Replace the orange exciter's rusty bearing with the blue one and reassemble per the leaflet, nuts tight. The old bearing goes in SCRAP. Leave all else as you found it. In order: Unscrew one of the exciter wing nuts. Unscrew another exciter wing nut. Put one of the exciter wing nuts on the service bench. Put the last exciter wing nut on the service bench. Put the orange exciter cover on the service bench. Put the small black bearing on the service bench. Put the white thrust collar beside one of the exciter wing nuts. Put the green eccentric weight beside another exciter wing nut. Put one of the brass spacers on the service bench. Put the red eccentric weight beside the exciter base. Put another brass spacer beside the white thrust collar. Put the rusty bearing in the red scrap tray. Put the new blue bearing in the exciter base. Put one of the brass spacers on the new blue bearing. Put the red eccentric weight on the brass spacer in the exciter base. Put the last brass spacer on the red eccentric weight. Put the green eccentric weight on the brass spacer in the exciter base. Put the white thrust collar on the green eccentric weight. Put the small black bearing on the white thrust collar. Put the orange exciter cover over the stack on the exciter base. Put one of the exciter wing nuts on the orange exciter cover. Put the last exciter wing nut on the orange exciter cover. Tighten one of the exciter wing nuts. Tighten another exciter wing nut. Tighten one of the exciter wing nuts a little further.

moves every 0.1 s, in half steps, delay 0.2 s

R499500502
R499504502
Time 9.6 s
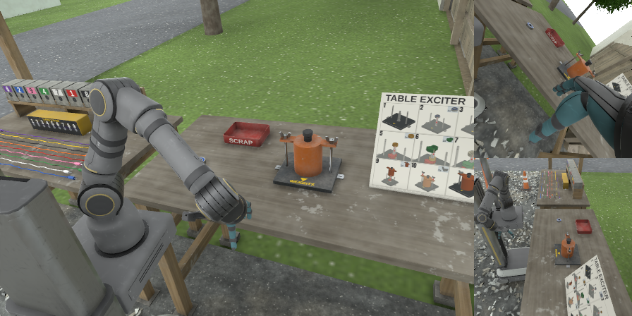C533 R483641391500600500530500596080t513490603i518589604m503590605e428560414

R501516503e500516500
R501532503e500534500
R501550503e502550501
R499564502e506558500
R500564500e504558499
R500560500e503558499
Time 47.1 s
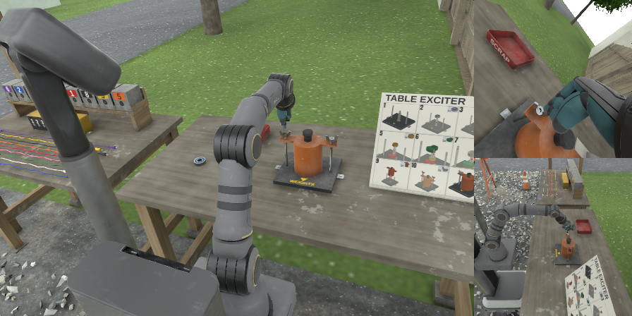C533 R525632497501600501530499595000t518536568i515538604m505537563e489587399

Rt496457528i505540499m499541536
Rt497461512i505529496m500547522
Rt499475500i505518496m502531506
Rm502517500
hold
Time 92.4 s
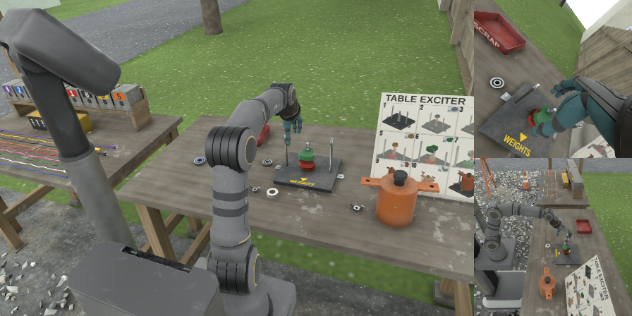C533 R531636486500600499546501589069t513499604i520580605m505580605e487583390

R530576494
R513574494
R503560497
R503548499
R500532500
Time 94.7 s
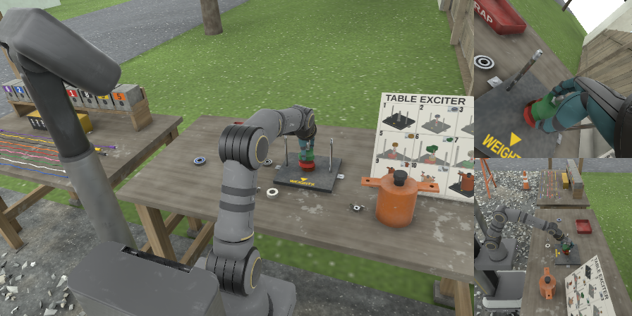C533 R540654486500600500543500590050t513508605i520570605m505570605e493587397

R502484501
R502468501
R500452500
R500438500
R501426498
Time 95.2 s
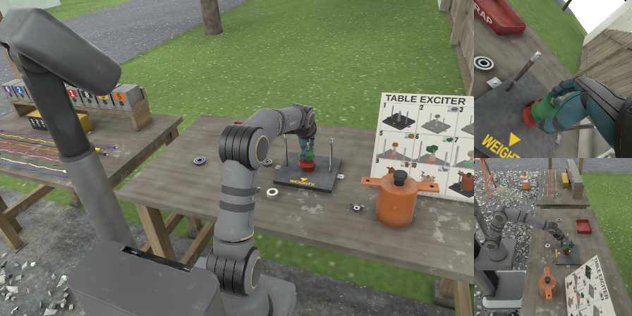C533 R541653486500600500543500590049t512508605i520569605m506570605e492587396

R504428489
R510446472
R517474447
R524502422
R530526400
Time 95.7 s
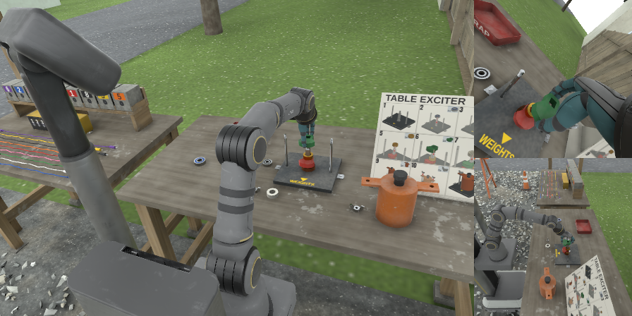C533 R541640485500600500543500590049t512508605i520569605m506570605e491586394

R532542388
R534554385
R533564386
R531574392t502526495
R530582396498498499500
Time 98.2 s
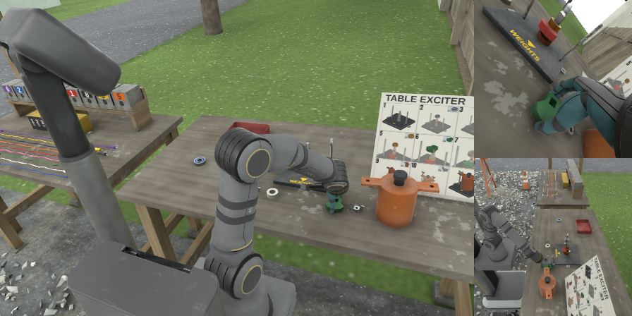C533 R553674442500600500542500591056t513504604i520573605m506573605e493582380

hold
R502496501t500503500i500497500m500497500
R501476503t500505500i500495500m500495500
R501450504t500505500i500495500m500495500
R497416514t500505500i500496500m500495500
R494394528i500498500m500498500
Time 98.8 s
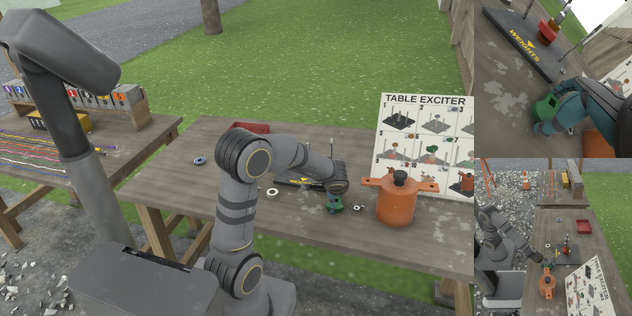C533 R553673442501600500542500591058t513503604i520574605m506574605e493582380

R488384551t500511500i499494500m500495500
R482388572t500502500i500499500m500499500
R478400594t500499500
R475416610
R470434623
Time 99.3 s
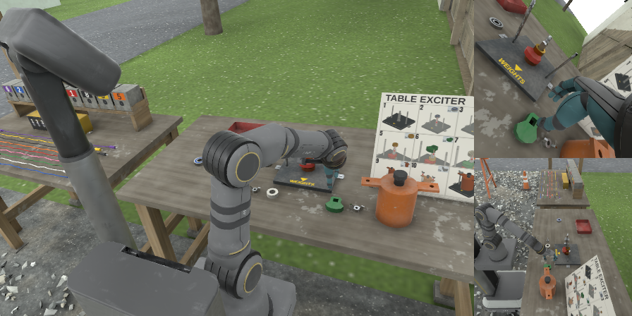C533 R552654449501600500542500591043t513512605i520567605m506568605e488580376

R468450629
R467466631
R469484625
R475504604502500501500
R482524579
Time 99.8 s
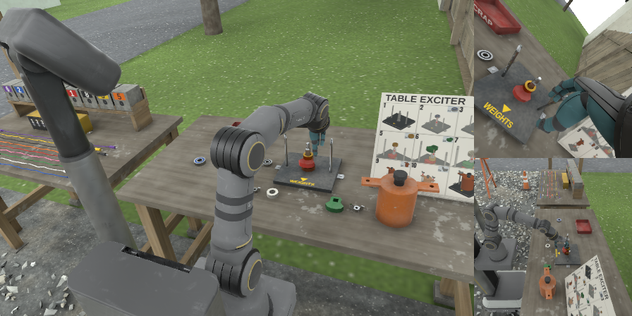C533 R546640473501600499542501591047t513509605i520569605m506569605e491583387

R490550545
R496570522
R500578506
R500574500
R501562498
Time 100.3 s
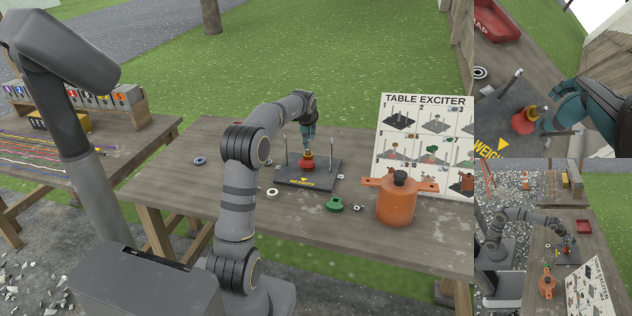C533 R542646489500600500542500591047t513509605i520569605m506569605e494588397

R501546498
R501528498
hold
hold
R502500501
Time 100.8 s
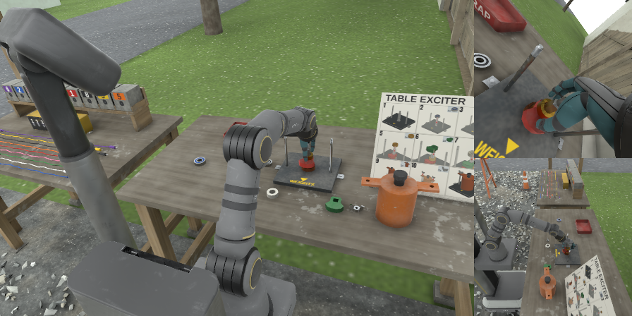C533 R542658489500600500542500591047t513509605i520569605m506569605e495589399

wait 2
Rt500505500i500495500m500495500
hold
Rt500505500i500495500m500495500
Rt500504500i500495500m500495500
Rt500504500i500495500m500495500
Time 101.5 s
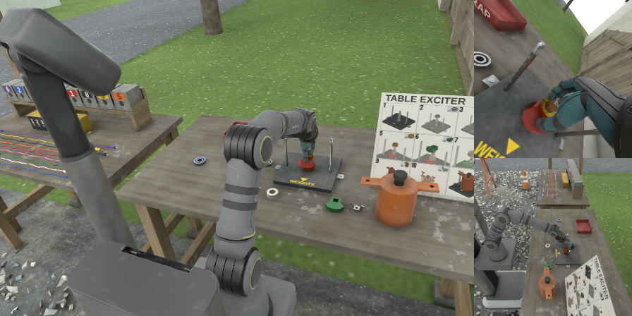C533 R542658489500600500542500591041t513512605i520566605m506566605e495589400

Rt500504500i500495500m500495500
Rt500504500i500495500m500495500
Rt500500499i500497500m500495500
Rt500505499m500498499
Rt501513497i499496498m500496498
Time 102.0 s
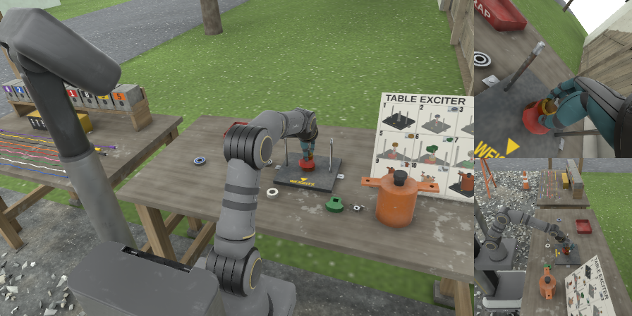C533 R542658489500600500542500591030t513517605i520559606m506559605e495589399

Rt502520496i499492498m499493497
Rt502519495
Rt501516496
Rt500512497i499492498m500494498
R500494500
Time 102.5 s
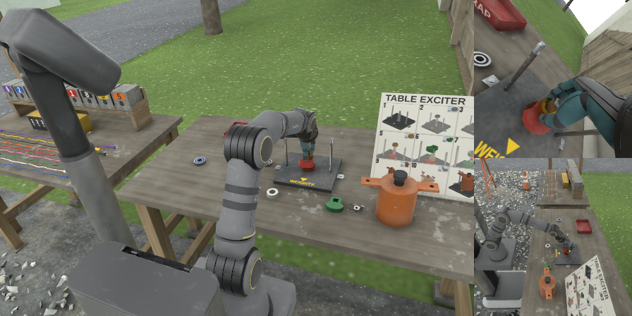C533 R542658489500600500542500591027t513519604i520559605m505558605e495589399

R500484500
R500468500
R502452501
R502438501
R503424499
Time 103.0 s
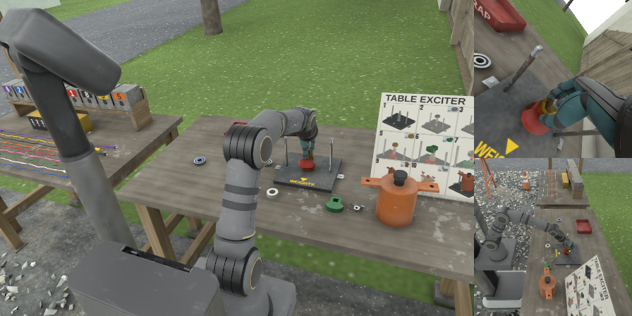C533 R542656489500600500542500591027t512518604i520558605m505558605e494589399

R499420496t502515497m500493498
R498426487t502517496i498491498m500492497
R494448470t502519496i498490498m500491497
R488476445t502518495
R483506419
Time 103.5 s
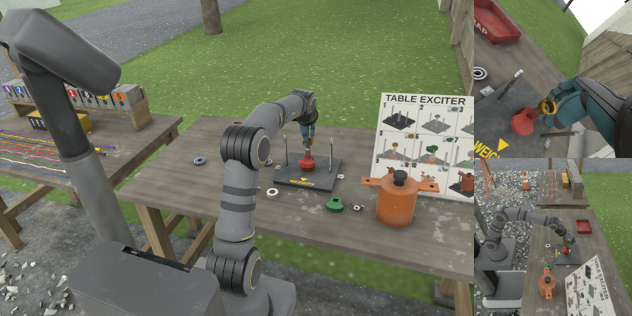C533 R542642488500600500542500591027t513519604i520558605m505558605e493587397

R478530398i499490497
R475550389
R475564389
R476578396
R478590403
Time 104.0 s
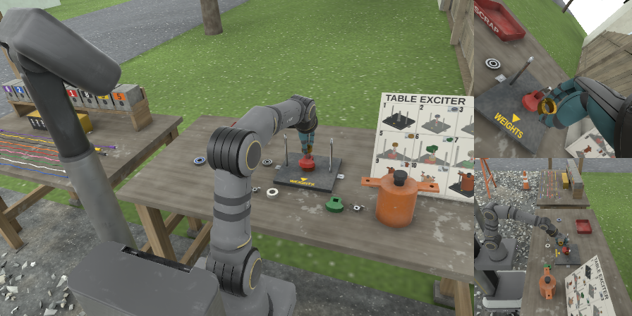C533 R538643473500600500542499591026t513519604i520558605m505558605e488582383

R483600419
R486604439t501515496i499492498m500493498
R492594463497502501500t500514497m500494498
R497578480t500513497i499493498m500495498
R499558491
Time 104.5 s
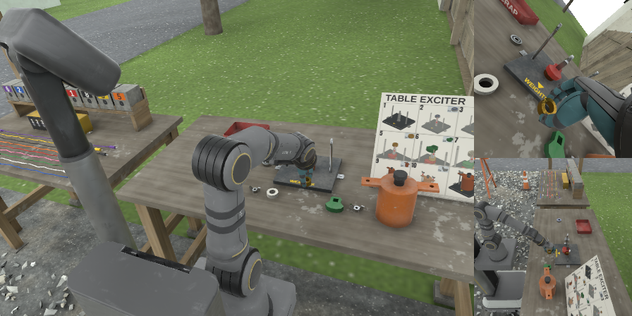C533 R534661454500600501542499591027t513519604i520558605m506558605e483580373

R501542496
R503528499
hold
hold
hold
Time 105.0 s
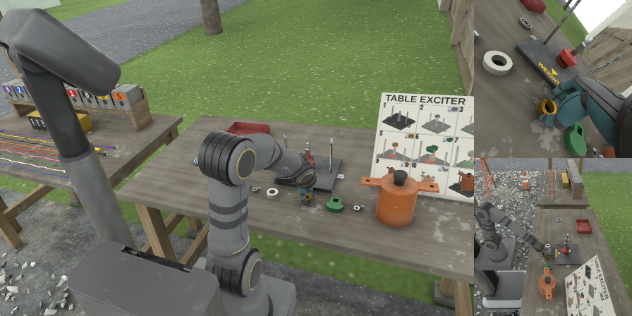C533 R533674451500600499542501591027t512518604i520558605m506558605e486580377

R500500500
hold
Rt501510498i499495499m500495499
Rt500503500i500498500m500498500
Rt500499500i500501500m500501500
Rt500499500i500501500m500501500
Rt500499500i500502500m500502500
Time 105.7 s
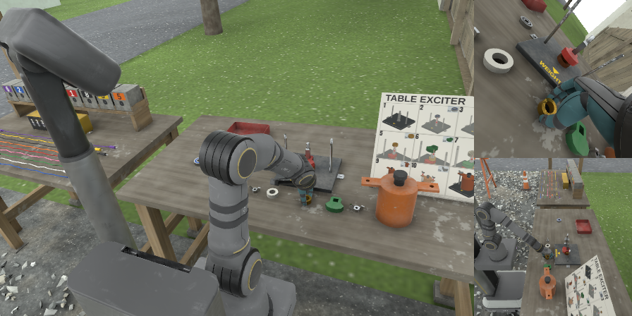C533 R533674451500600500542500591029t512517604i520559605m506558605e486580377

Rt500498500i500503500m500503500
Rt500495500i500505500m500506500
Rt500496500
Rt501498500i500503500
hold
R502496501t501499500i500503500m500502500
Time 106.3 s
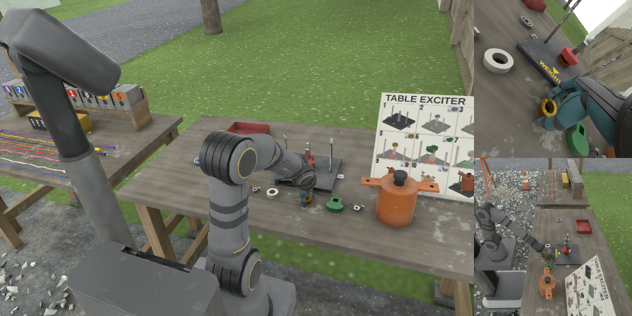C533 R533674451500600499542501591040t512512604i520565605m506565605e486580377

R501478503502500501500t500493500i500508500m500508500
R502452505503500503500t500487500i500513500m500513500
R505420515507500511500t500488500i500512500m500512500
R509398527508500520500
R517388547510500525500
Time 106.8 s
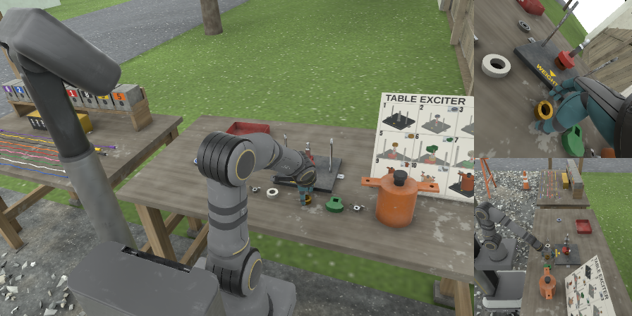C533 R533670452499600501542500591059t513504605i520576605m506575605e485580376

R521390565511500528500
R525398584512500530500
R526408597514500531500
R527424606515500529500e540524583
R529440608516500527500
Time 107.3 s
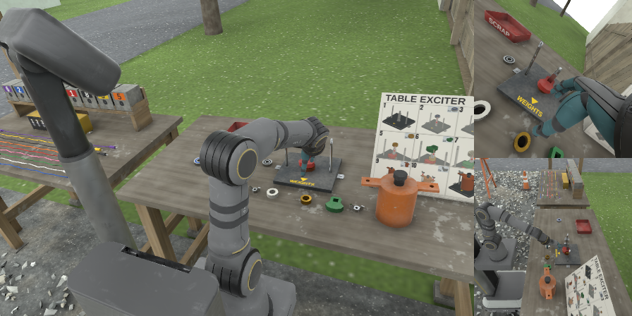C533 R536648464481598508543501590069t513499604i520580605m506580605e486580377

R526466599513500524500
R521492582510500519500
R514526554508500514500
R508554531507500511500
R504576512
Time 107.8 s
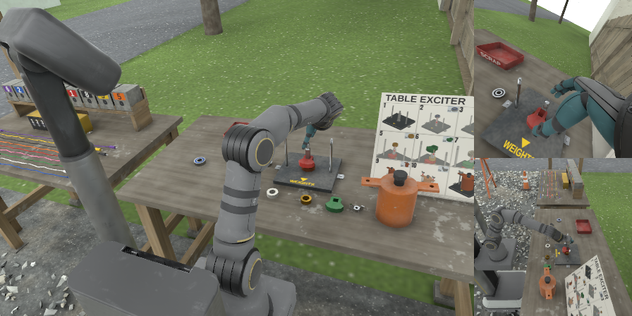C533 R541639484464592515542501591069t513499604i520580605m506580605e495586394

R502586505
R502584501
R500574500
R501558498
R500542500
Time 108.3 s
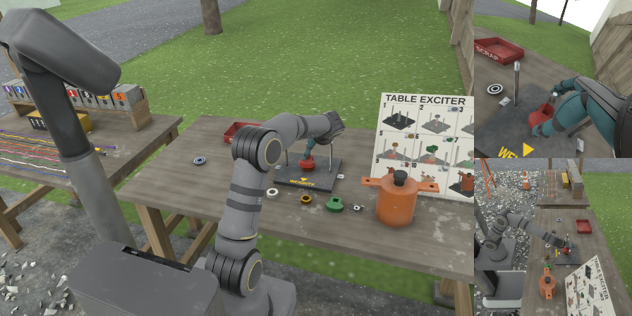C533 R541655486461590518542501591069t513499604i520580605m506580605e499590399

R501526498
hold
hold
hold
hold
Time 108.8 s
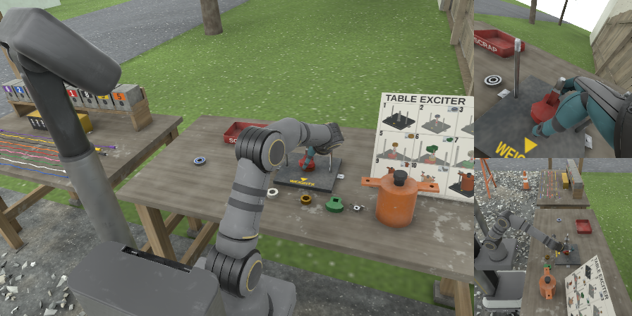C533 R541662486461590518542501591069t513499604i520580605m506580605e501592400

Rt500505500i500495500m499495500
hold
Rt500505500i500495500m500495500
Rt500505500i500495500m500495500
Rt500505500i500495500m500495500
Rt500505500i500495500m500495500
Rt500499500i500495500m500495500
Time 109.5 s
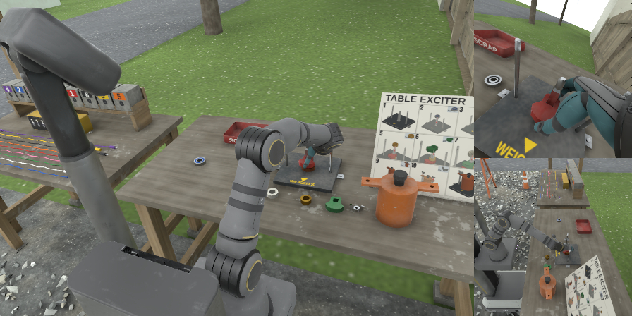C533 R541662486461590518542501591057t513504604i520574605m505574605e501592400

Rt500505500i500498500m500498500
Rt501515499i499494500m500494499
Rt501525497i499490499m500490498
Rt501526496i499488499m500489497
Rt501526495i499486498m500487497
R500494500t502526495
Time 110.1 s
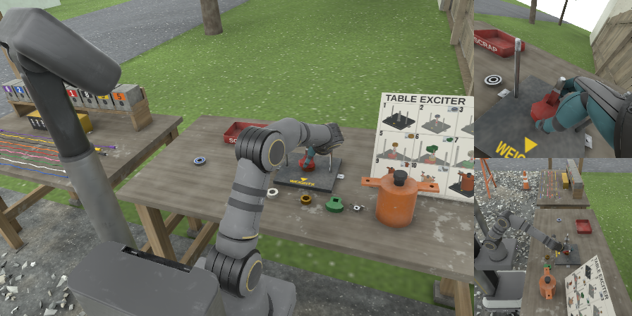C533 R541662486461590518542501591050t513508605i520570605m505570605e501592400

R500484500
R500468500
R502452501
R502436501
R502424501
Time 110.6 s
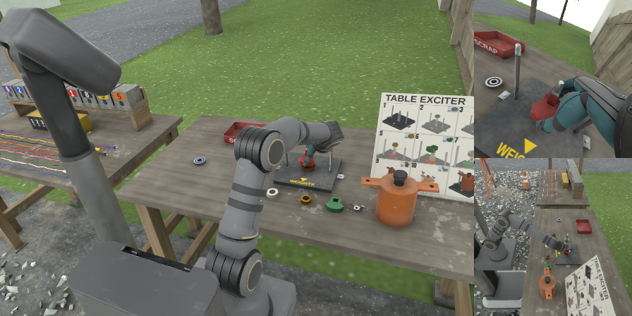C533 R541659486461590518542501591049t512508604i520570605m506570605e501591399

R500414500
R500412500
R491424495
R474446489
R449478481
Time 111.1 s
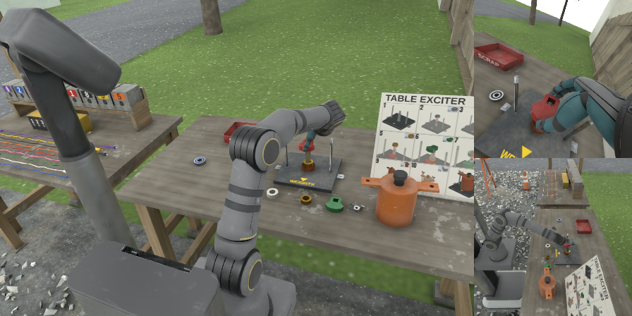C533 R541643486461590518542500591049t512508604i520570605m506570605e498589397

R423506476
R403530473
R391546473
R389560477
R390570485
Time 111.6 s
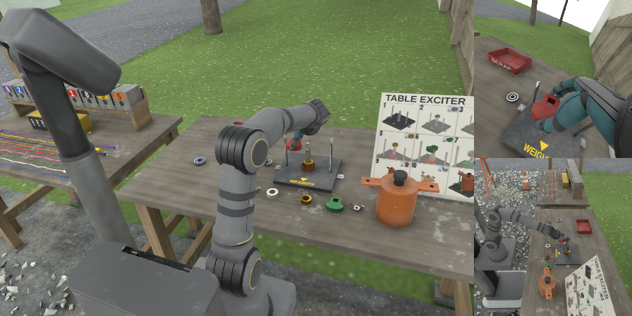C533 R528642482461590518543500591049t512508604i520570605m506570605e492584390

R396580498
R405586514
R424588532
R447584551
R468574552
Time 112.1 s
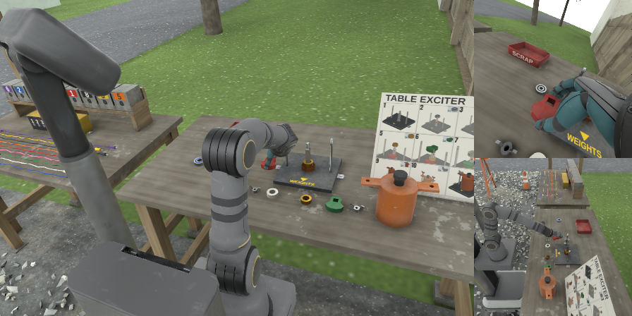C533 R506657482461590518542500591049t512508604i520570605m506570605e486582384

R486562538
R497550520
R502536507
R502524501t503526495m499487497
hold
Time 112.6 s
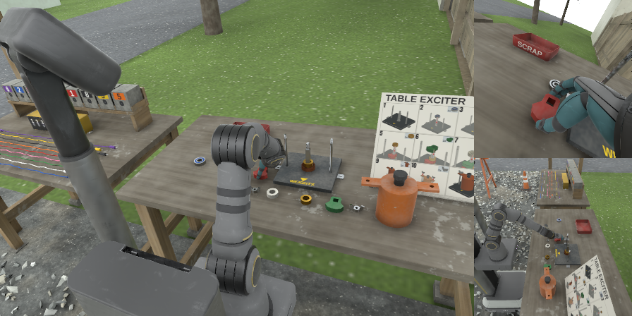C533 R501672489461590517542501591049t512508604i520570605m506570605e489586395

hold
hold
hold
R502502501t501514499i499493500m499493499
Rt499500500i500499500m500499500
Rt500499500i500501500m500501500
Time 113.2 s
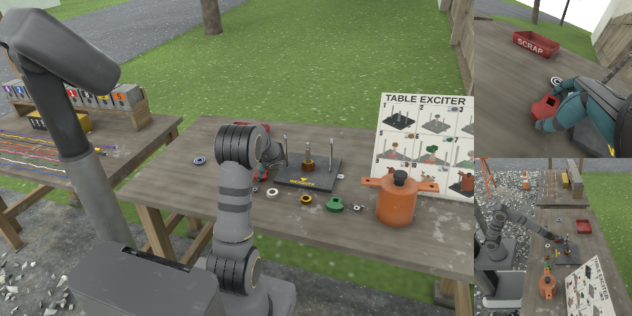C533 R501674489461590518542500591049t513508604i520570605m506570605e490586396

Rt500499500i500502500m500502500
Rt500499500i500503500m500503500
Rt500499500i500503500m500504500
Rt500495500i500505500m500508501
Rt500496500m499509501
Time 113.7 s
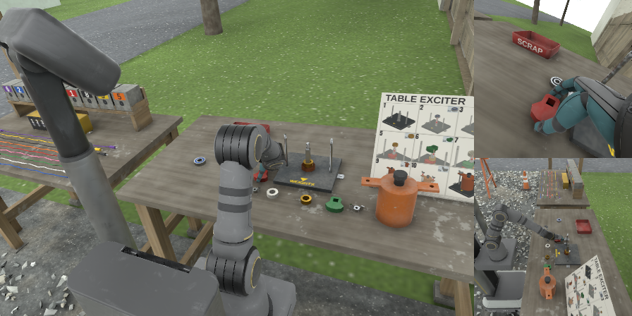C533 R501674489461590518542500591055t513504604i520573605m506571605e490587396

Rt500498500i500502500m499509501
Rm499507500
R501490498t500499500i500502500m499508500
R502468494500502500500m499507500
R511440483500510500500m499503500
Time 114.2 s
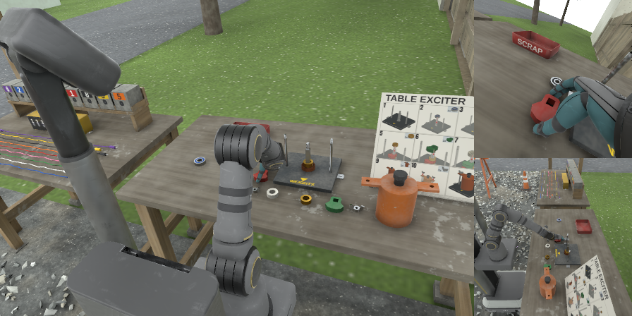C533 R501674489461590518542500591064t513501605i520577605m506580605e490586396

R525414467500522500500m500496500
R548402456502532501500m501494500
R572398456501538503500
R591402465501542503500
R604408476501544503500m500499500
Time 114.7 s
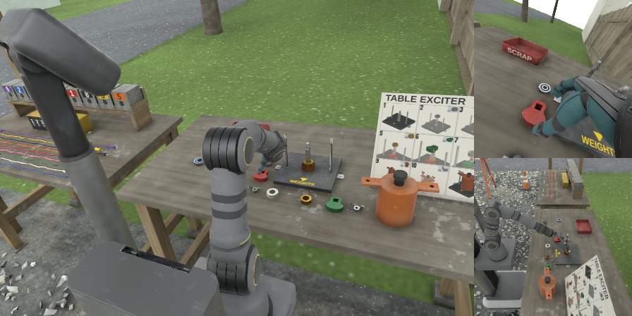C533 R506660484464590523553500585067t513500604i520578605m505580605e485582388

R614416486502544501500
R620426497502544501500
R617444511502540501500
R608466525502536501500
R585490535502532501500
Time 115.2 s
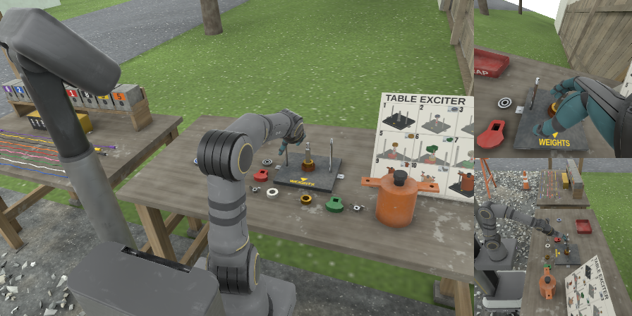C533 R527642481471589534576500565066t513500604i520578605m506579605e485581380

R558510538500526500500
R533518533500518500500
R514516520
hold
R501502503
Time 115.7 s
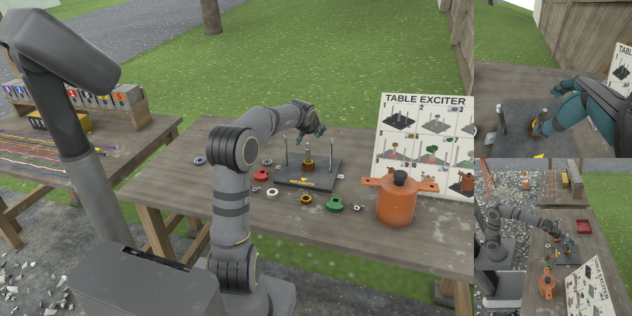C533 R542641488478589539587500549066t513500604i520578605m506579605e487584390

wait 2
Ri500501500m500499500
Rt500498500i498504500m499488498
Rt500494500i495507500m498468484
Rt500491499i494508499m499463469
Rt500492498i495506498m501474464
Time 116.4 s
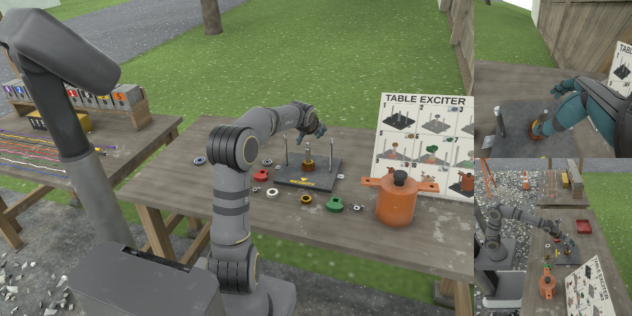C533 R542642488478589539587500549066t513499604i520580605m505575605e487584392

Rt500495499m501489477
hold
Rm500499494
hold
hold
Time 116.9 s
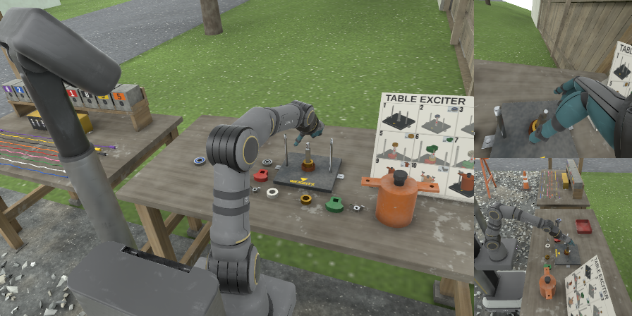C533 R542642488478589539587500549060t513489603i513586605m505537567e487584392

hold
R502516501t500505501i499494500
R502534501t500511501i499488500
R502552501t500514501i500490500
R503558499t500513500i500494499
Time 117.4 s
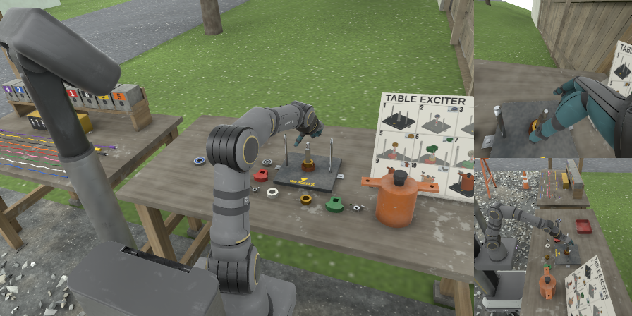C533 R542643488478589539587500549054t513492604i512581606m505537562e487584392

R503558499t500502500i500503499
R502560501502502501500t500508500i500494500m500500499
R502560501t500503500i500499500m501500500
R502558501t500504500i500496500
R503550499t500506500i501494500
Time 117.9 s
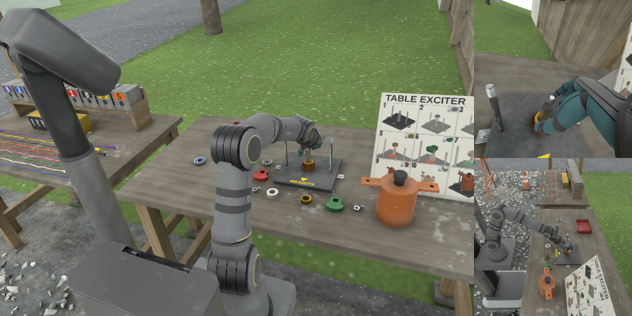C533 R542655488478589540588500548035t513506605i512572606m505537562e489585394

R501542498t501515498i502484498m500500497
R501532498t500502500i500498500m499500500
R500528500t500495500i500505500
Ri499508501m500500502
hold
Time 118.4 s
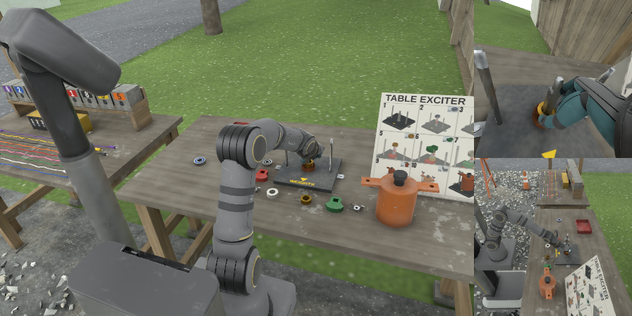C533 R542664488478589540588500548022t513515604i513563605m505537561e491587397

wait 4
R500500500
Rt500504500i500499499
Rt500506500i500496499
Ri500495500
Rt500504500i500495500
Rt500504500i500495500
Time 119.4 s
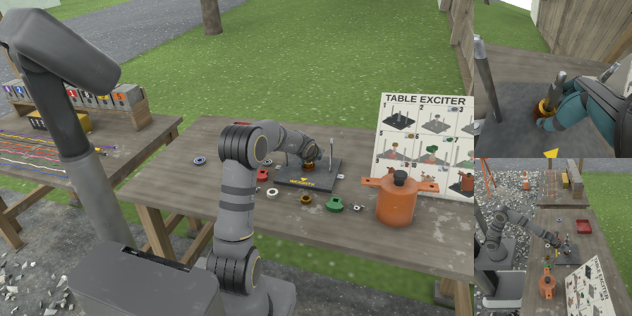C533 R542666488478589540588500548028t513512604i513567605m505537563e492588398

Ri500495500
Rt500504500i500496500
Rt500504500i500495500
Rt500502500i500497500
Rt500509498i501490498m500500498
Rt501516496i502483495m500500497
